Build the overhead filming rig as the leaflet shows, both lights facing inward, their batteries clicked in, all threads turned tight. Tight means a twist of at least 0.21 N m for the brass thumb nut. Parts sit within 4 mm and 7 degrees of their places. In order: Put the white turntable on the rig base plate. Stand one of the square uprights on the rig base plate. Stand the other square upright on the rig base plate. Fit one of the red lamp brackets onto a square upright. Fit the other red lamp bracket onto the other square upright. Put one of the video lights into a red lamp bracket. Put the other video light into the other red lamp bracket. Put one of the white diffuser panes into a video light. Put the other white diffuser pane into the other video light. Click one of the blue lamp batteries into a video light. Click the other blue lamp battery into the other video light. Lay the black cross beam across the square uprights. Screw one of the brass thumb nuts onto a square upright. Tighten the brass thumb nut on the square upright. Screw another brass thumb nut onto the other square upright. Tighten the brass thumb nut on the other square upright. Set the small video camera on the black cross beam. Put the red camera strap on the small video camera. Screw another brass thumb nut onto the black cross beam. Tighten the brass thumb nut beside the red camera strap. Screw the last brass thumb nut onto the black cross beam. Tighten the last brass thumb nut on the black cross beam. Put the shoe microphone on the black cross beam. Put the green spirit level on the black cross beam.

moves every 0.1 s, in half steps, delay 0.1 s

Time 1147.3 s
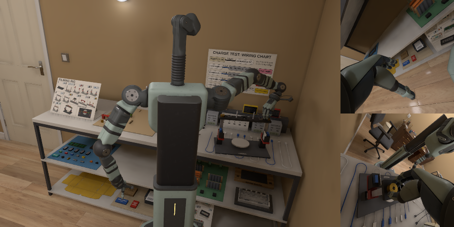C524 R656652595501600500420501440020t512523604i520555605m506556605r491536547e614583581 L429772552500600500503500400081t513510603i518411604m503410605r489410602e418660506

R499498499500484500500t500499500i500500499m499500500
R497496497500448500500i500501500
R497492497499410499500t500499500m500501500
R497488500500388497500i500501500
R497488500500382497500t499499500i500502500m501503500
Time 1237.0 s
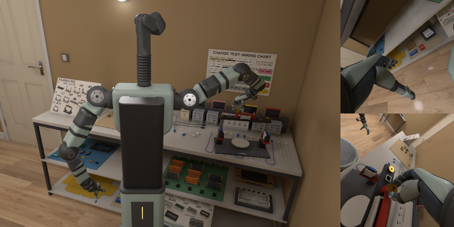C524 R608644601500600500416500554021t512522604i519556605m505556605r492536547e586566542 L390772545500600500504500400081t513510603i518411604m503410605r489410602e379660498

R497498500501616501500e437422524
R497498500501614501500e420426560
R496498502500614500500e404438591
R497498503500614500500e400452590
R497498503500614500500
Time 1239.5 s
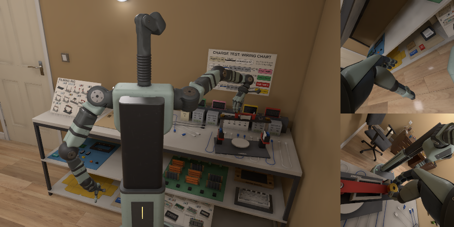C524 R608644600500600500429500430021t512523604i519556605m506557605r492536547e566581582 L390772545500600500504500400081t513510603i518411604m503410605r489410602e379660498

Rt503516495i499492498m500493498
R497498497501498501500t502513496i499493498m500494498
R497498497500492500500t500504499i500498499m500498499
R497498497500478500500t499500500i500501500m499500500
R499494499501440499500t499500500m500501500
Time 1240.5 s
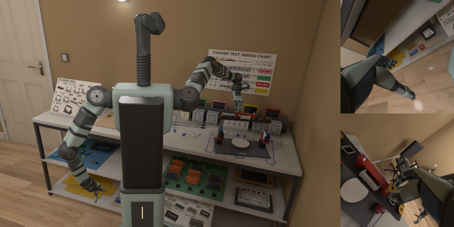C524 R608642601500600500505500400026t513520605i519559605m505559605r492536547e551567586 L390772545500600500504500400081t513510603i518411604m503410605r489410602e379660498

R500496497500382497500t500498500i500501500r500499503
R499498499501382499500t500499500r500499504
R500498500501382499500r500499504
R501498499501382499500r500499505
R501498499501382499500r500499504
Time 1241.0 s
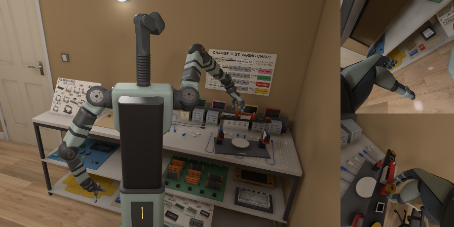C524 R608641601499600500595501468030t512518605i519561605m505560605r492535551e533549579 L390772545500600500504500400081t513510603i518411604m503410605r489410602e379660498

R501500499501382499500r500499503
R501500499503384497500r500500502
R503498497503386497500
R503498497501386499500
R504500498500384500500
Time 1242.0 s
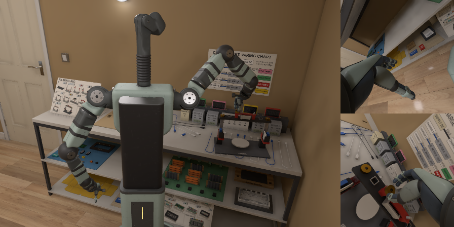C524 R608641601500600501486499599030t512518605i519561605m505560605r492534555e569551556 L390772545500600500504500400081t513510603i518411604m503410605r489410602e379660498

R498502496500382500500
R500502494500392497500e573610475
R504504496498404496500e552592477
R504502496500408497500e524560495
R496498496500398500500
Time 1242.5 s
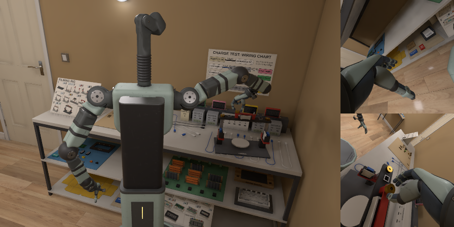C524 R608642601500600500408500540030t512518605i519561605m505560605r492534555e588576550 L390771545500600500504500400081t513510603i518411604m503410605r489410602e379660498

R493500496500390500500
R496504499500384497500e472518572
R496504502500396497500e461490568
R494500500500438500500
hold
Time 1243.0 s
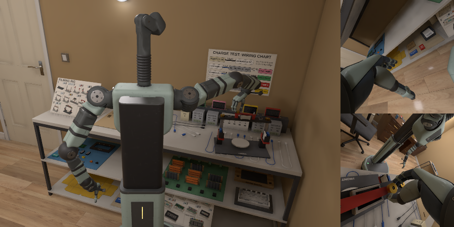C524 R608644601500600500415500448030t512518605i519561605m505560605r492534555e584583563 L390772545500600500504500400081t513510603i518411604m503410605r489410602e379660498

hold
hold
hold
hold
R497498500
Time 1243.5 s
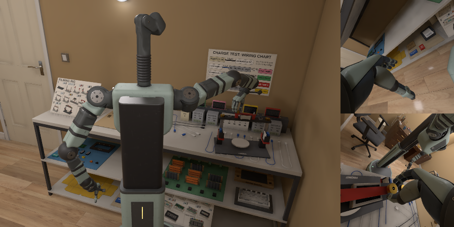C524 R608644600499600500420500440030t512518605i519561605m505560605r492534555e583582564 L390772545500600500504500400081t513510603i518411604m503410605r489410602e379660498

hold
hold
Rt500503500i500498500m500498500
Rt500505500i500496500m500495500e495490506
R497498500500504497500t500505500i500496500m500495500
R496498499500512497500t500505500i500496500m500496500
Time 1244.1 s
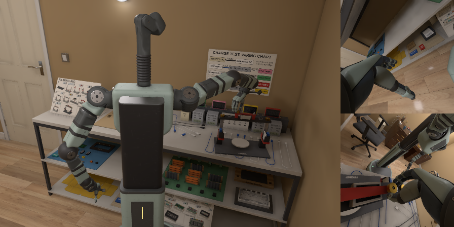C524 R608644601499600500420500440026t512520605i519559605m505558605r492534555e582582565 L390772545500600500504500400081t513510603i518411604m503410605r489410602e379660498

R497498497500526500500t500504499i500499500m500498499
R500498497501544501500t501513497i500496499m500495498r500500498
R500498497501574501500t503520493i499492497m499492496
R498498496500600500500t503521493i499490497m499490496r500500497
R497496497500612500500t504521493i498489497m499489496
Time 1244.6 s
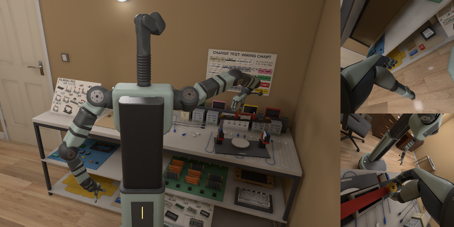C524 R608644601500600500402500481020t511524604i520557605m505555605r492534554e586577555 L390772545500600500504500400081t513510603i518411604m503410605r489410602e379660498

R496496496501614501500t504520493r500500498
R496496496501616501500m500491497r500500498
R494496497500616500500t504521493r500500498e472424460
R494496497500614500500e452422499
R494496497501614501500r500500498e433422536
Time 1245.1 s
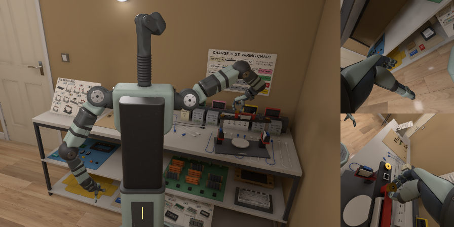C524 R608644601501600500435501576019t510523604i519556605m504554605r492534550e581559543 L390772545500600500504500400081t513510603i518411604m503410605r489410602e379660498

R494496500501616501500e416430570
R493496502501614501500e408442576
R493496502501614501500t506522492r500501498
R494496500501614501500
R493496499500614500500
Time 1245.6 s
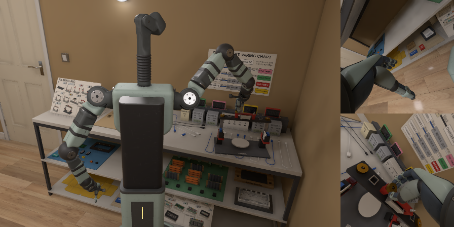C524 R609644601500600500524500597019t510523604i520556605m504554605r492534548e563546556 L390772545500600500504500400081t513510603i518411604m503410605r489410602e379660498

R493498502499614501500
R494498503499614501500t506520493i499489497r500501500
R494498503500614500500
R496498504499616499500
R497498503499616499500
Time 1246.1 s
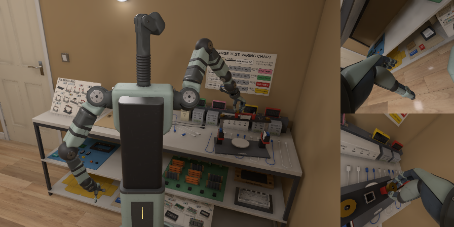C524 R608644600499600501596501528019t512524604i520557605m505554605r492536547e540544572 L390772545500600500504500400081t513510603i518411604m503410605r489410602e379660498

R499498501500616500500
R500498500500616500500
R501498501499616501500
R503498500499616501500
R503498500500616500500
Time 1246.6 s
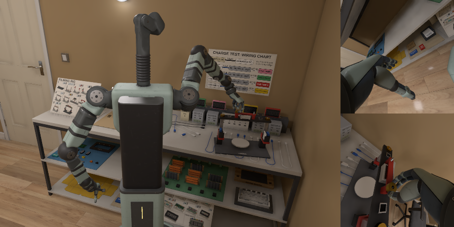C524 R608644600500600500571500430019t513523604i520557605m505554605r492536547e539556583 L390772545500600500504500400081t513510603i518411604m503410605r489410602e379660498

R503498497500616500500
R503498497501616501500
R503498497501616501500
R503498497500616503500e579570483
R503498497500608503500t505520494m501493497
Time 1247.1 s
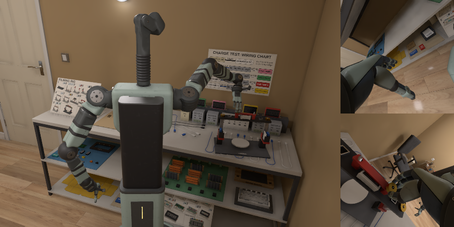C524 R608644601501600500464500407019t512523604i520557605m504554605r492536547e560576585 L390772545500600500504500400081t513510603i518411604m503410605r489410602e379660498

R501498496501570501500
hold
hold
Rt506518494
Rt505513496i498493498m500494498
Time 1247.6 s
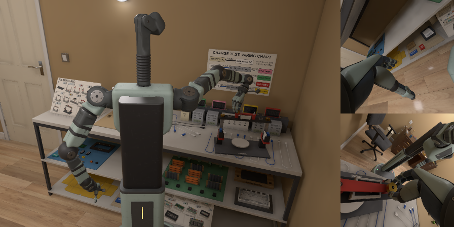C524 R608644601501600500429501429019t511524604i521557605m505555605r492536547e566580582 L390772545500600500504500400081t513510603i518411604m503410605r489410602e379660498

R501498496500492500500t502505499i499497499m500498499
R501498496500478500500t500499500i500501500m500501500
R500494497500440500500
R500492497500402500500i500501500m500501500
R497490500500384500500t501500500i500501500
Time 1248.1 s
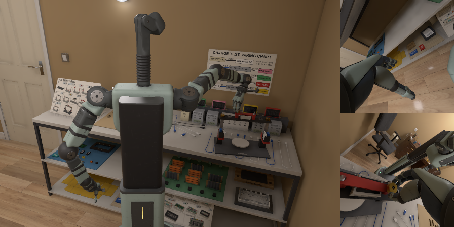C524 R608643600501600500445501417024t510522605i520558605m505557606r492536547e563578584 L390772545500600500504500400081t513510603i518411604m503410605r489410602e379660498

R496488502500380500500t500498500i500503500m500502500
R497492500499380499500t500496500i500503500m500503499
R499496499500382497500t500496500i500502500r500499501e418432492
R499498499500382497500t501498500i499500500r500499504
R499498499500382500500i500499500r500498505
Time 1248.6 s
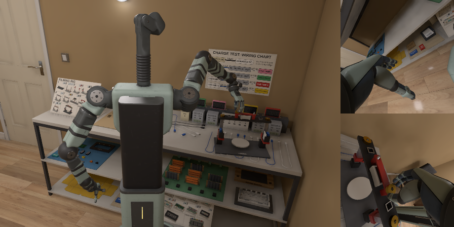C524 R608642601500600500547500412030t511518605i520561605m505560605r492536547e542560585 L390772545500600500504500400081t513510603i518411604m503410605r489410602e379660498

R499498499500382500500t501500500r500499505
R499498499501382499500r500499504
R501498499501382499500r500500503
R501498499501382499500
R501500499501384499500
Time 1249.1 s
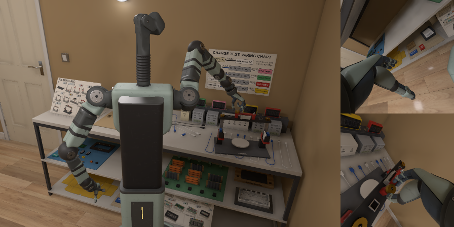C524 R608641601500600500600500501030t512518605i520560605m505561605r492534554e534547577 L390772545500600500504500400081t513510603i518411604m503410605r489410602e379660498

R503500497501388499500
R504500498501386499500
R503498500501382499500
R503498500501380499500
R501500499501380499500
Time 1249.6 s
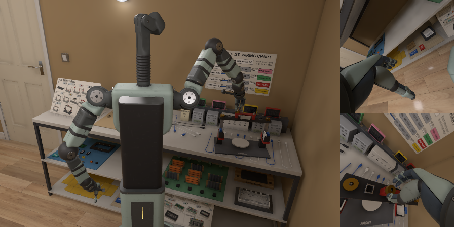C524 R608641601500600500549500587030t512518605i520560605m505561605r492534555e555543559 L390772545500600500504500400081t513510603i518411604m503410605r489410602e379660498

R501500499499380499500
R500500497499380499500
R500500497500380500500
R497500497500384500500
R500502497499392499500
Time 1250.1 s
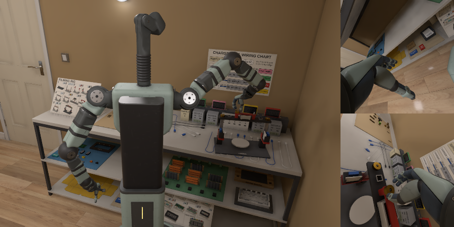C524 R608641601500600500444500583030t512518605i520560605m505561605r492534555e578559552 L390772545500600500504500400081t513510603i518411604m503410605r489410602e379660498

R504504496498400496500e548596487
R505504494500404497500e523566502
R496498496500396500500
R494500497499388499500
R496504499499386499500e469516575
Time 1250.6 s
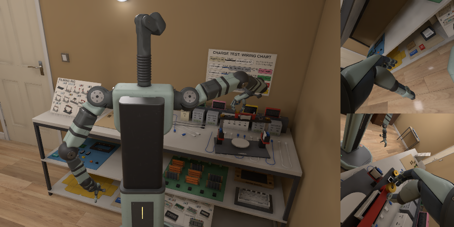C524 R609643601500600501400500502030t512518605i520561605m505561605r492534555e588581553 L390772545500600500504500400081t513510603i518411604m503410605r489410602e379660498

R494504500499400499500e464494565
R494500500500444500500
R497498497500482500500
hold
hold
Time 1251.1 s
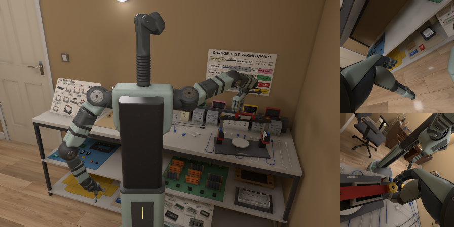C524 R608644601500600500420500440030t512518605i520560605m505561605r492534555e583583565 L390772545500600500504500400081t513510603i518411604m503410605r489410602e379660498

hold
R497498500500502500500t500501500i500499500e497492500
R497496497500504500500t500505500i500495500m500496500e497490500
R497496497501508499500e500490494
R497498497503512500500t500505500i500495500m500496500e501490493
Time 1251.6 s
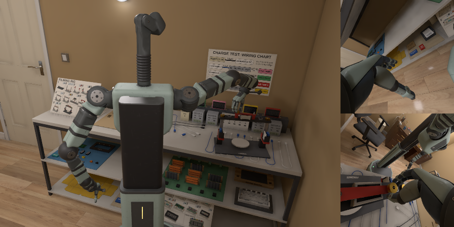C524 R608644601500600500420500441028t512519605i520559605m505560605r492534555e582582565 L390772545500600500504500400081t513510603i518411604m503410605r489410602e379660498

R499498499501526501500t501500500i499499500m500496501
R499498499500544500500t501505499i499497499m500499500
R499498499500574500500t502513496i499493498m500496498r500500498
R500498497500600500500t502520493i498489497m500492496
R500498497501612501500t502521493i498488496m500491496r500500497
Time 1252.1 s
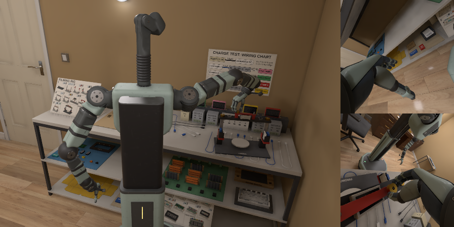C524 R608644601501600500404501472022t512522604i520557606m505557605r492534555e585579559 L390772545500600500504500400081t513510603i518411604m503410605r489410602e379660498

R497496497501614501500i498487496m500490496
R496496499501616501500r500500498
R497498500500616500500r500500498e473426461
R497498500500614500500i498489497r500500498e453422500
R499498501501614501500e433424536
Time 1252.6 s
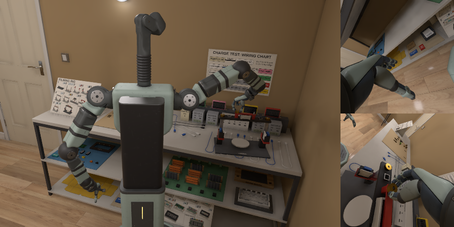C524 R608644601500600499428501569020t511524604i521556605m506557605r492534551e584563542 L390772545500600500504500400081t513510603i518411604m503410605r489410602e379660498

R499498501501616501500t504520494r500500498e418432568
R499496501501616501500e409442574
R499498501503614500500
R499498501503614500500t504520493r500501499
R500498500500614500500
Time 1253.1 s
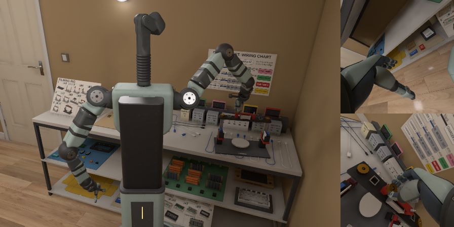C524 R608644601500600500534500594020t512523604i521555605m506556605r492534548e559544558 L390772545500600500504500400081t513510603i518411604m503410605r489410602e379660498

R500498500500616500500
R499498501500616500500
R499500501500614500500t503519494m499492497r500501499
R501500501500616500500t504520493m499491497
R501498499501618501500
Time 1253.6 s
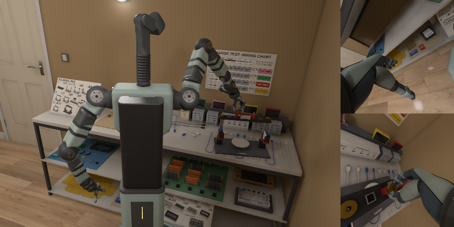C524 R608644601500600500596500528020t512523604i521556605m505556605r492535548e540544572 L390772545500600500504500400081t513510603i518411604m503410605r489410602e379660498

R501500499501618501500
R503500500500616500500i498488496
R503500500499616501500
R501500499500618503500
R501500499503616503500
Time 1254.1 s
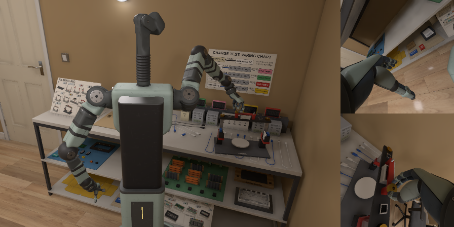C524 R608644601501600500571499430020t513523604i521555605m505556605r492536547e539556584 L390772545500600500504500400081t513510603i518411604m503410605r489410602e379660498

R501500499503616503500
R500500497500618503500
R500500497502618504500
R500498497502616504500e579566480
R500498497502608504500e572544466
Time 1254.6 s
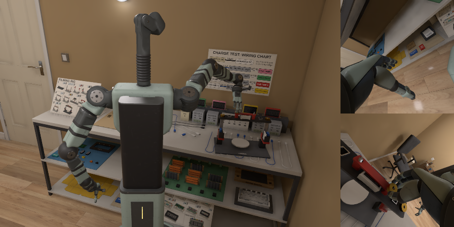C524 R608644601502600500473500404020t513523604i521555605m505556605r492536547e557574586 L390772545500600500504500400081t513510603i518411604m503410605r489410602e379660498

R500498497502570504500
R500498497503528503500t502520493
R499498499
Rt501514496i498492498m500495498
R499498499500498500500t501511497i498494498m500496498
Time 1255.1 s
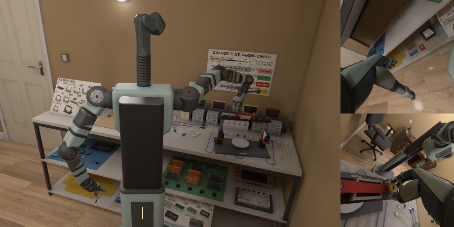C524 R608644601500600500429500430020t513523604i521555605m505556605r492536547e567580582 L390772545500600500504500400081t513510603i518411604m503410605r489410602e379660498

R500498497500492500500t500504499i499498499m500499499
R498498496500478500500t501500500i501500500m500499500
R497494497501440499500t500499500i501500500m500500501
R499492499501404499500m500501500
R499488499499386499500t499499500i500501500
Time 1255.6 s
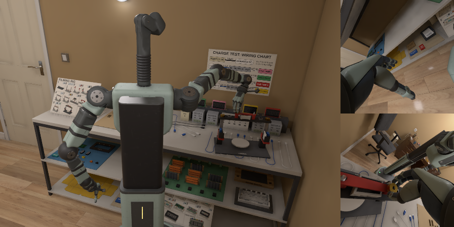C524 R608644601500600500445500416023t513522604i521557606m505557605r492536547e563577583 L390772545500600500504500400081t513510603i518411604m503410605r489410602e379660498

R499488499499382499500t500497500i500503500m500502499
R499490499501382499500t500497500m500503500
R497494497501382499500i499503500m500502500r500499502
R500498497500382497500i499501500r500499504e422442487
R500498497500382497500r500498505
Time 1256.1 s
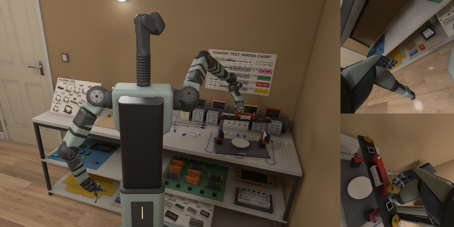C524 R608642601500600500547501412029t513519604i521560605m505560605r492536547e542560585 L390772545500600500504500400081t513510603i518411604m503410605r489410602e379660498

R500498500501382499500m501500500r500499505
R500498500501382499500r500499504
R501500499501384499500r500500503
R501500499501382499500
R503498497501384499500e560470447
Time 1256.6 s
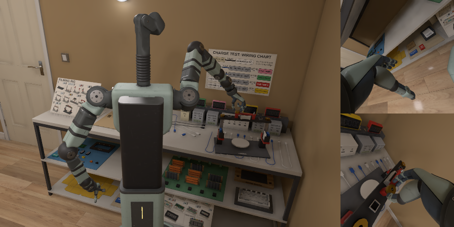C524 R608642601500600500600500500030t513518604i521561606m506560605r492534554e533548578 L390772545500600500504500400081t513510603i518411604m503410605r489410602e379660498

R503498497501386499500
R501500499501386499500
R503500500501384499500
R504498498501382499500
R503498497500380497500
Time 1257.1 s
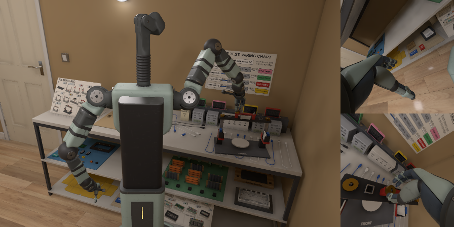C524 R608642601500600500540500592030t513518604i520561606m506560605r492534555e560545559 L390772545500600500504500400081t513510603i518411604m503410605r489410602e379660498

R500500497500378497500
R500500497500380500500
R499500499500380500500
R497500497500382500500
R498502496499392499500
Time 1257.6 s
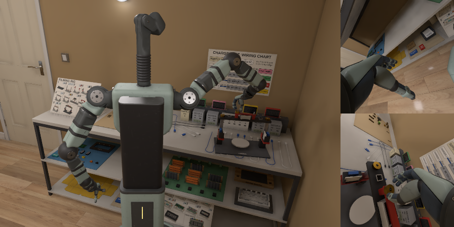C524 R608642601500600501445499583030t513518604i520561606m506560605r492534555e578560554 L390772545500600500504500400081t513510603i518411604m503410605r489410602e379660498

R505504494498404496500e550594478
R505502494498410496500e521560498
R496498496500402500500e502544527
R494500497500394500500
R496504499499388499500e473522570
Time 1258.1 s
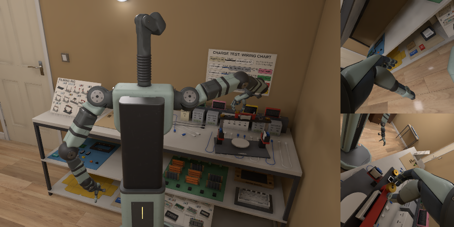C524 R609643601501600500400501506030t513518604i521561606m506560605r492534555e588582552 L390772545500600500504500400081t513510603i518411604m503410605r489410602e379660498

R497506500499394499500i499500500e463498569
R496502502500434500500
R497496497500476500500
hold
hold
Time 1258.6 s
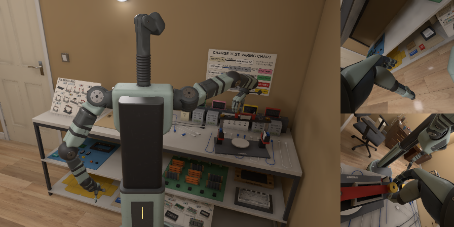C524 R609644601500600500420500440030t513518604i520561606m506561605r492534555e583584565 L390772545500600500504500400081t513510603i518411604m503410605r489410602e379660498

hold
Ri500499500
Rt500503500i500496500m500497500
R497498497503502500500t500505500i500494500m500496500e499490499
R497498497503506500500i500494500m500496500e497486500
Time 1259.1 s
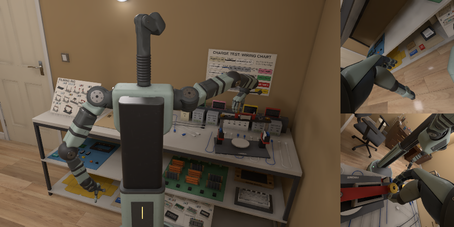C524 R609644601500600500420500440029t513519604i520560606m506560605r492534555e583584565 L390772545500600500504500400081t513510603i518411604m503410605r489410602e379660498

R499498499501512499500t500504500i500499500m500501500e500492497
R499498499500526500500t500504499i500497499m500498499
R499498499500544500500t501511497i499493498m499494498r500500498
R499498499501574501500t502518494i499489497m499490497
R499498499501600501500t503519494i498488497m499489497r500500497
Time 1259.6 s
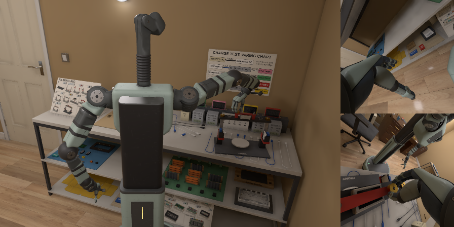C524 R609644601501600500407501463021t512523604i520556606m505558605r492534554e585580559 L390772545500600500504500400081t513510603i518411604m503410605r489410602e379660498

R499498499501612501500i498487496m500489496
R499496499501614501500t503519494r500500498
R499498499500616500500r500500498
R499498499500616500500r500500498e472422463
R499498499501614501500e452420502
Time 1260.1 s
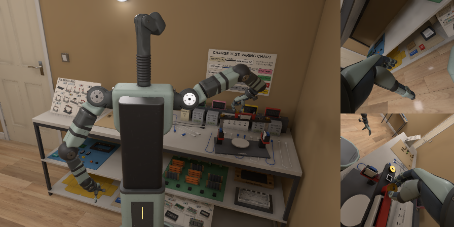C524 R608644601500600500414500552020t513524604i520555605m505557605r492534551e586568545 L390772545500600500504500400081t513510603i518411604m503410605r489410602e379660498

R499498501501616501500r500500498e433422539
R499498501501616501500e416432570
R499498501501616501500e408444576
R500498503501616501500r500501499
R501498501501616501500
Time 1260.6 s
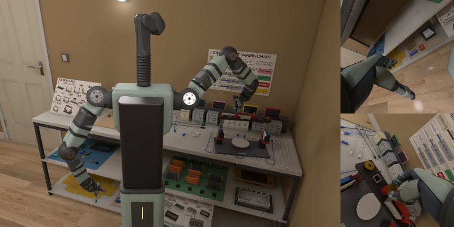C524 R608644601500600500503500600020t513523604i520555605m505557605r492534548e568549555 L390772545500600500504500400081t513510603i518411604m503410605r489410602e379660498

R500498500500614500500
R500498500500614500500
R500500500500614500500t502520493m500491497r500501499
R500500500501616501500
R500498500501616501500
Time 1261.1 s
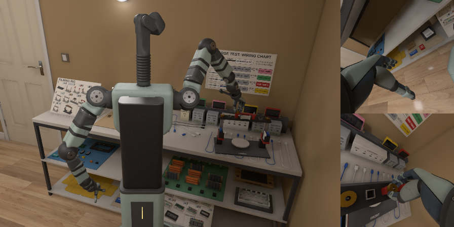C524 R608644601500600500588500547020t512523604i520555605m505557605r492535548e543544570 L390772545500600500504500400081t513510603i518411604m503410605r489410602e379660498

R501500499500616500500
R501500499500618500500
R501500499500618503500
R500500497500616503500t505520493
R500500497500616503500
